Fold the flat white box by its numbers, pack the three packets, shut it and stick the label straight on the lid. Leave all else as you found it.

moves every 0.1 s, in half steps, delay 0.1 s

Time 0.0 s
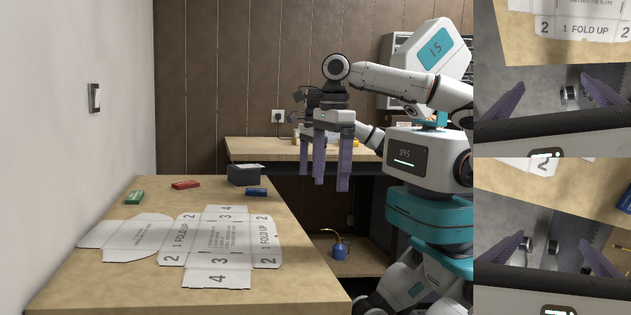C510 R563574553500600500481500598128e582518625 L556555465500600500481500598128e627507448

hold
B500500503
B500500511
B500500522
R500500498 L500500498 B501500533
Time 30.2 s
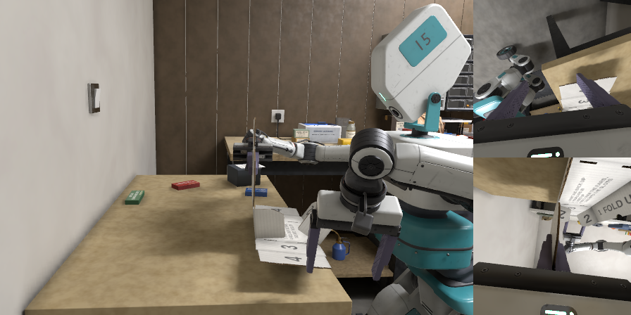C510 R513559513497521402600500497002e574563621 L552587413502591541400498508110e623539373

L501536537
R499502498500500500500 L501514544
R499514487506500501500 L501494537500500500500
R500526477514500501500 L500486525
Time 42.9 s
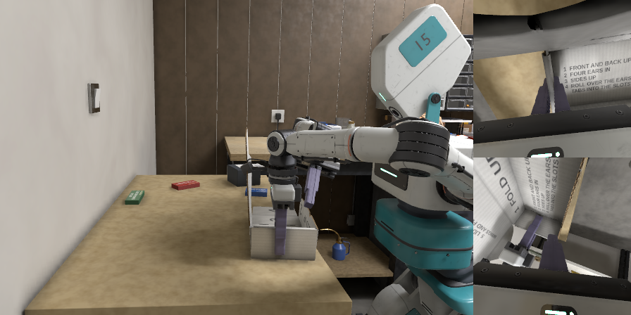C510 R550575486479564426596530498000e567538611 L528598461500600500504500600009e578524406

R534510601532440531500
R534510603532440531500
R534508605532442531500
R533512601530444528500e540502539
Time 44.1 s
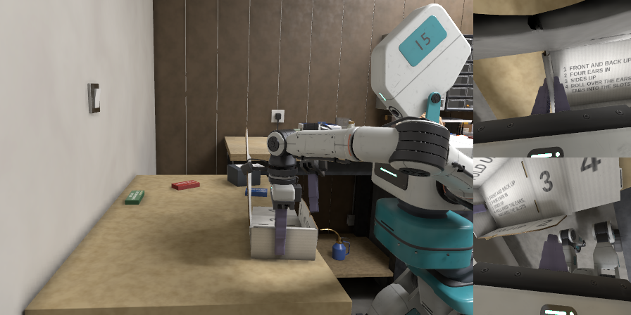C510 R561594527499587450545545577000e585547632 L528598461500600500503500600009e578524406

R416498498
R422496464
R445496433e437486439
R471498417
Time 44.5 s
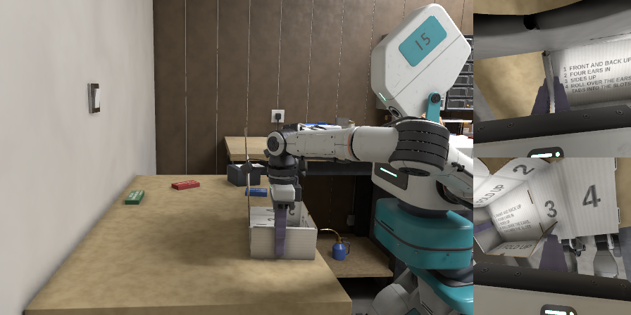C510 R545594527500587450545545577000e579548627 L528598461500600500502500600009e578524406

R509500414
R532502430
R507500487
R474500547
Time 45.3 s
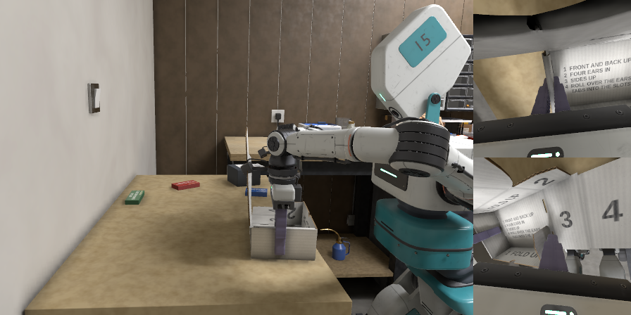C510 R540594523497586449544547577000e576548624 L528598461500600500504500600009e578524406

R441490572487480536500
R432490567487478536500
R419494552489482528500
R408500531493490519500
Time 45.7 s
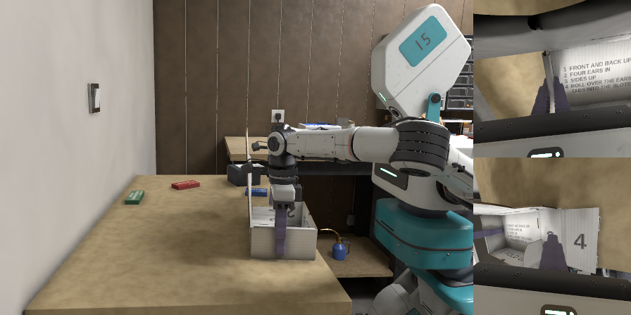C510 R529592540486579440520561576000e589551634 L528598461500600500503500600009e578524406

R407506508498496510500
R414508489e446498460
R442512461
R472510439
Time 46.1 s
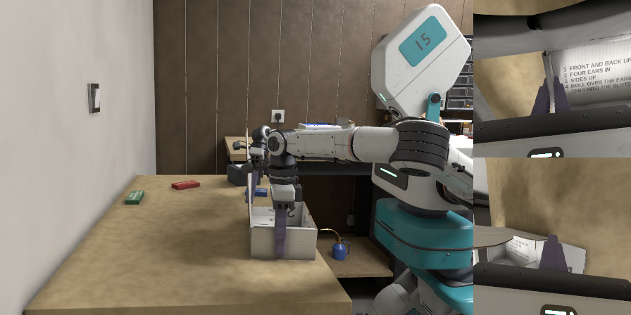C510 R509593543482575437511565575000e581553629 L528598461500600500503500600009e578524406

R499510446
R517506463
R548502481501500502500
R570498491503502505500
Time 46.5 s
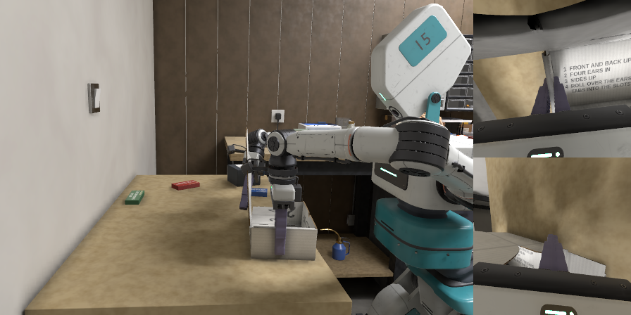C510 R508595533482576437511565575000e576553624 L528598461500600500503500600009e578524406

R572496477512504511500
R561498453518508517500 L500502500500498500500
R542500432522510520500
R519500422524510520500
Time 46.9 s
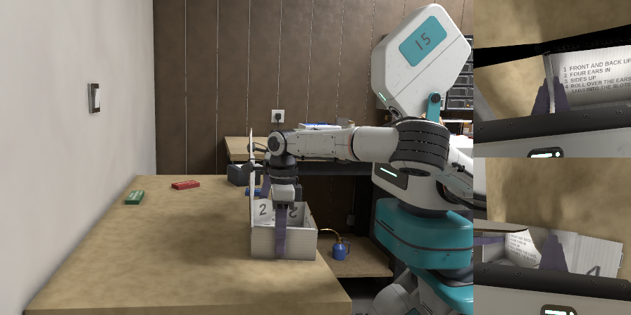C510 R521594527473579445508559580000e579550627 L528598461500600500505500600009e578524406

R486500422524510520500e428458408
R469500435520508517500
R492500490503500503500
R527498550484494488500
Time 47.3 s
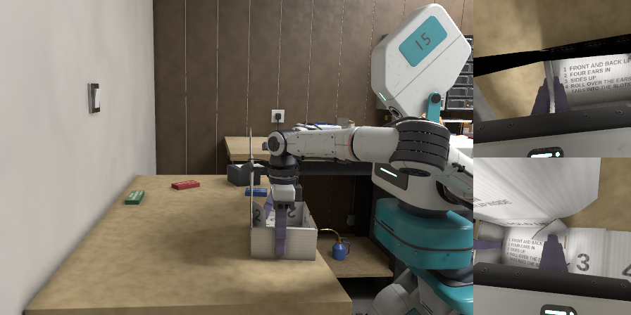C510 R520594511457582462507545589000e565543610 L528598461500600500503500600009e578524406

R526496585478490480500
R512492585485488478500
R519474579501482471500
R538456571515476465500
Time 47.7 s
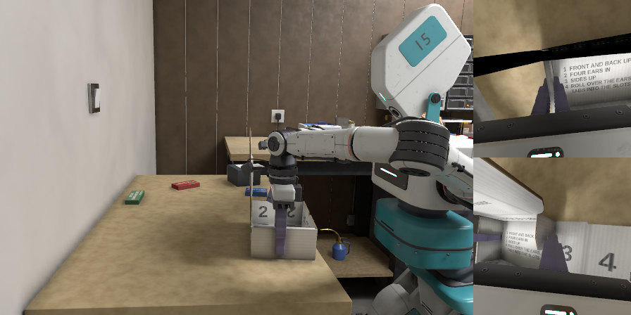C510 R525593525470581451507554584000e577547625 L528598461500600500503500600009e578524406

R539452557518476469500
R531464541514480477500
R517480521509488488500
hold
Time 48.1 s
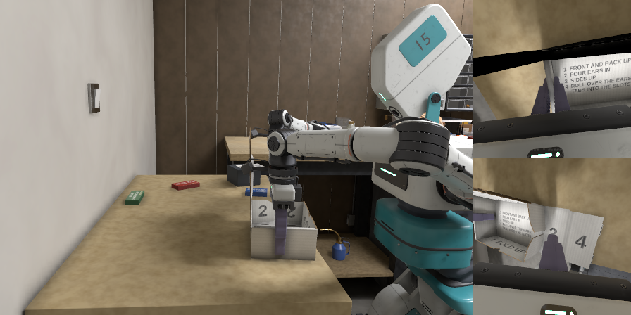C510 R532584537496590456504544590000e578543626 L528598461500600500504500600009e578524406

hold
R500500502
R499500504500500498540
R501492521500500498540 L498502500504500501500
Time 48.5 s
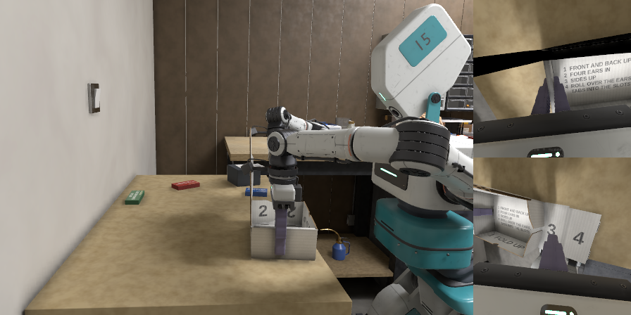C510 R533583538498591458502542591000e577542625 L528598461500600500504500600009e578524406

R501484544500500500540 L499502498508500500500
R501474572500502500540 L499502498512500501500
R500468591502502500500e547492536 L500500498516500500500
R503476596 L500500498520500501500
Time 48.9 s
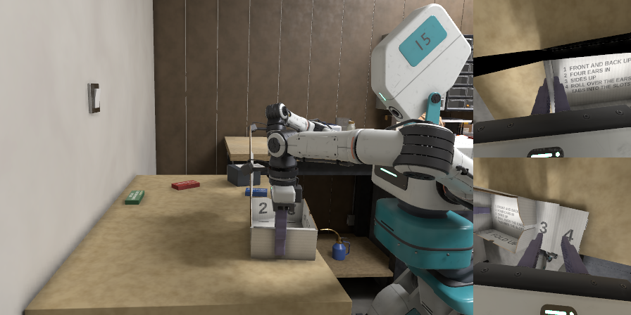C510 R533580548498591458503542591050e582543629 L528598461500600505504495600009e580525403

R502494589 L500500498520500501500
R502532575 L499498498515500500500
R501568556502500499500 L499498498510500500500
R500578523
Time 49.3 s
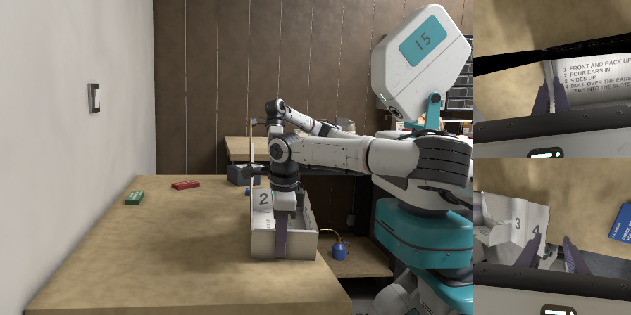C510 R534580567498591458503542591050e593544636 L528598460501598519504481598009e583529397

R499566489 L500500500
R499540465
R499514454 L500500500498500500500
R501498463 L500500500492500500500
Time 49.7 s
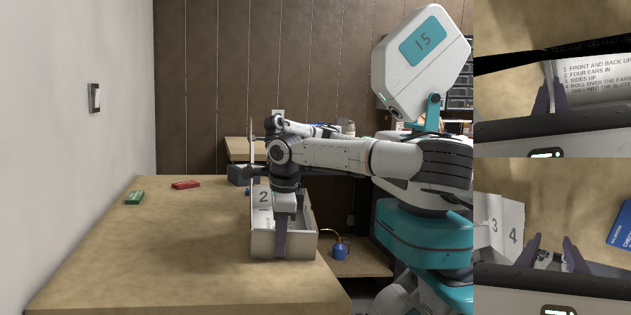C510 R534593566499591459504541591050e594548637 L528598460501598521504479598009e584530397

R499492479 L499500504484500500500
R500488485 L500502508479500501500
R500488485 L500502508479500501500
R500488485 L501502504485500500500
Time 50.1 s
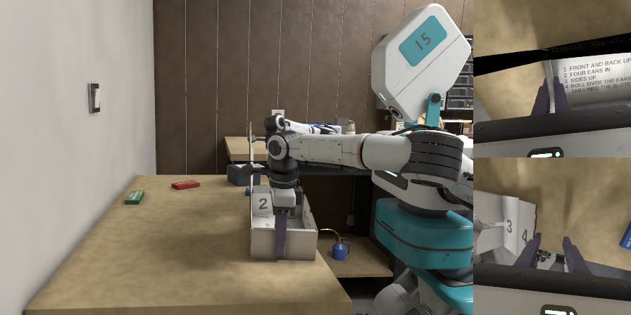C510 R534592561498591459504541591050e591548635 L528598461501600509504491600009e580527401

R500484484 L500502502489500501500
R499468469498500501500e484482488 L500502500494500500500
R499450452496500501500e474474479
R498446442494500500500
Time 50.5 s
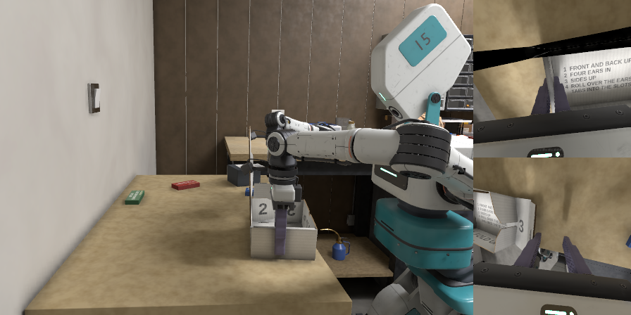C510 R534588556498591459504541591050e588546634 L528598461500600501504499600009e578525405

R498450435492500500500
R499460432490500500500
R498468425490500500500
R497484423490500500500
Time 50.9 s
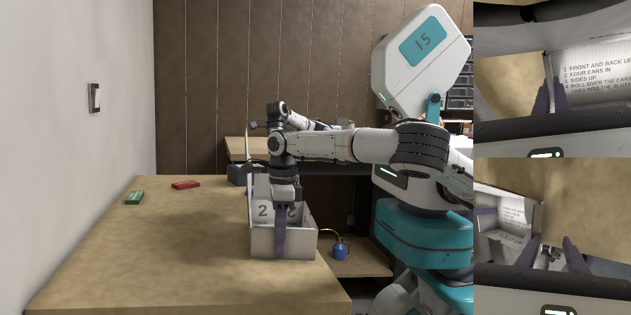C510 R533577543498589454503546589050e581542628 L528598461500600500504500600009e578525406

R495502422489498501500e470496470
R494520426489500501500
R494532433492500500500
R494542441494500499500
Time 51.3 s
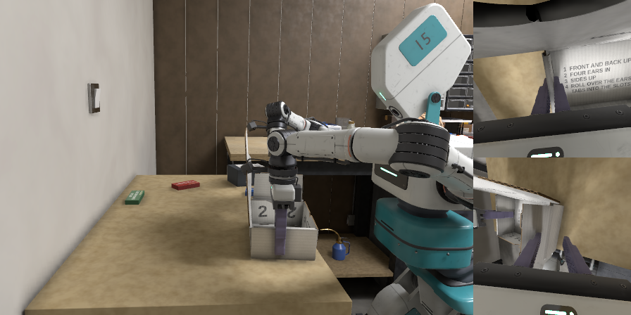C510 R532577526498585447503553585050e574541621 L528598461500600500504500600009e578525406

R494546449500500500500
R494548466518500500500
R497548481537500499500
R500548494548500499500
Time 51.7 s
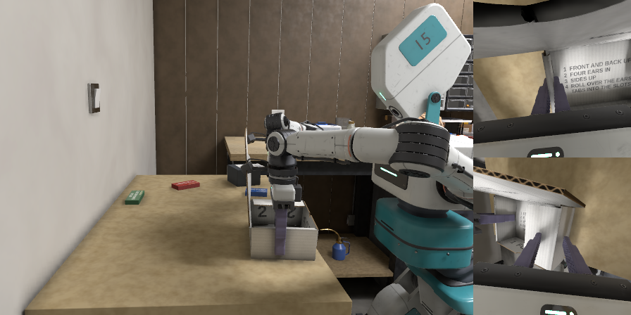C510 R531585515498586450503550586050e567543613 L528598461500600500503500600009e578525406

R500546502549500500500e467460418
R499542512548502499500
R497534520543502500500
R497524522533500500500
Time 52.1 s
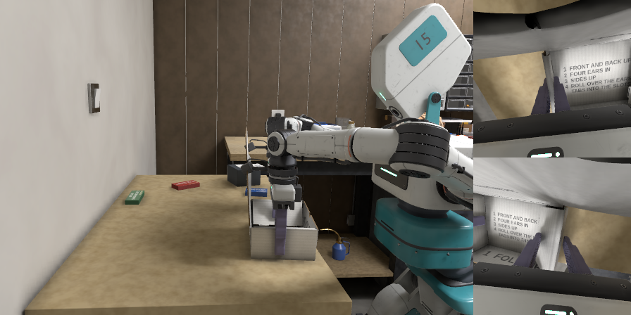C510 R531595515500598482503518598050e560535596 L528598461500600500503500600009e578525406

R497514520521500499460
R499506512510500500460
R499502506504500501460
R500500502500500500460
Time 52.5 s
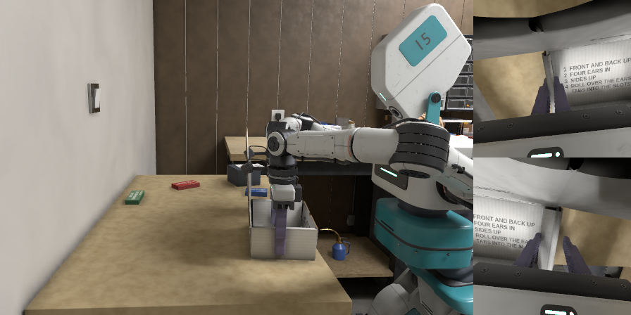C510 R530598518500600500504500600049e558533589 L528598461500600500503500600009e578525406

R498502510502500499471
hold
hold
hold
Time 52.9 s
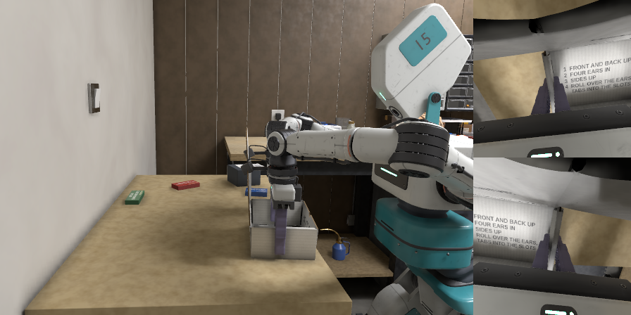C510 R530598519500600500503500600009e558533589 L528598461500600500503500600009e578525406

hold
hold
R500504498500500500508 L500502500500500500521
hold
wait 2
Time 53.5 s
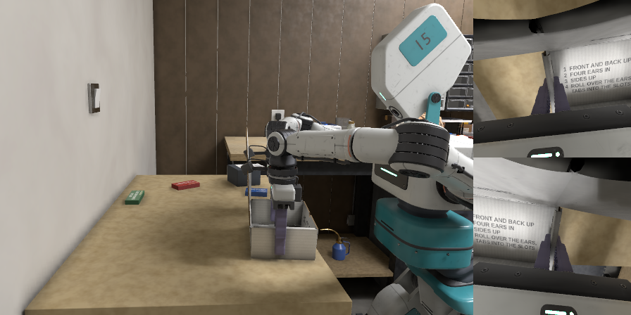C510 R530598519500600500503500600008e558533589 L528598461500600500503500600010e578525406

hold
L498500500
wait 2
L504488499
L510468500
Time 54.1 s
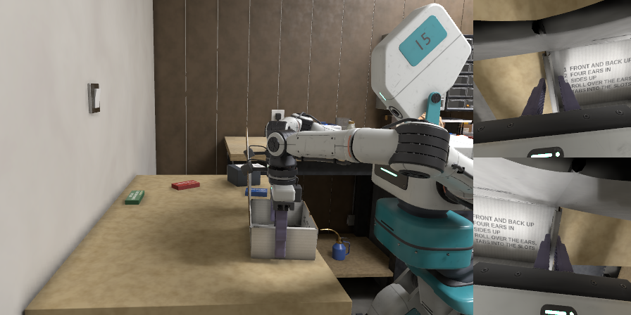C510 R530598519500600500503500600009e558533589 L528598461500600500503500600030e578525406

L516440500e517470498
L525416500e525458500
L530414503505492497500
L530436512513476491500
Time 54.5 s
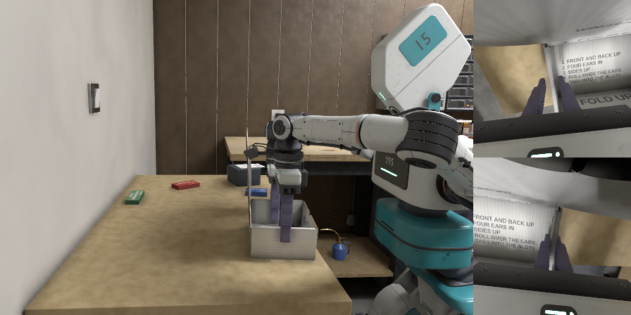C510 R530598519500600500503500600009e558533589 L532586461500600500503500600030e582519405

L527462517523458483500
L525480525530444479500
L526492529534438478500
L527494532534436478500e533518457
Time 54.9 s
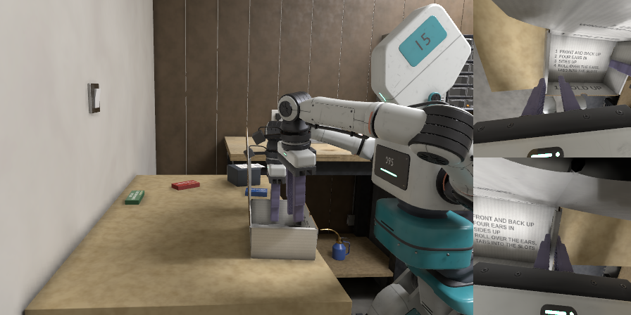C510 R530598519500600500503500600009e558533589 L538576465508598517474486595030e586518401

L525492533535434476497e538518456
L521492540535434476500e540522456
L515496549536436478500e537526460
L506498559536436478500e533524465
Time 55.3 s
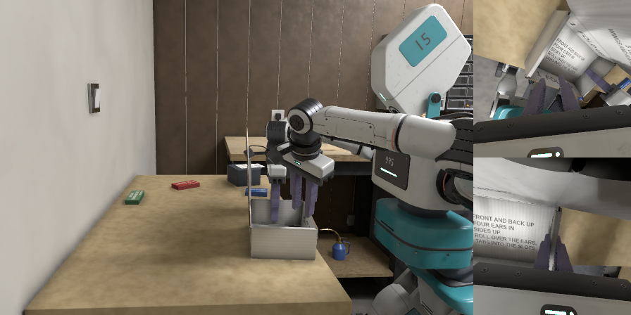C510 R530598519500600500503500600009e558533589 L543574472509588546429473565030e593523392

L500498566534436478497e530518472
L499498570534436478500e526516478
L499500570536434478497e527506484
L497502569536434478500
